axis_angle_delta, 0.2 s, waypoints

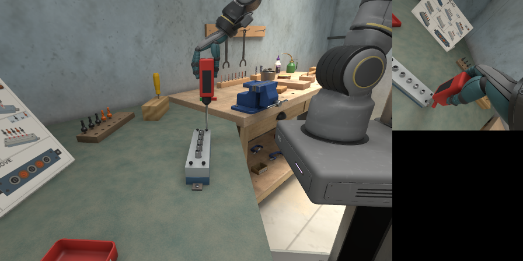R 390 -81 1093, 1 0 -100, 100 1 1, 37, tips 9 17 107, 20 66 109, 2 67 111. Base. Camera 360 509 1167, 11 -91 -39, -99 -10 -4

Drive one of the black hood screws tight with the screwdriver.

position: 0.0 0.0 -0.4; rotation: -0.02 0.99 0.13 0.3; gripper: 2.2; thumb: 0.3 2.7 -0.6; index: -0.1 -0.9 -0.1; middle: 0.0 -1.1 -0.2
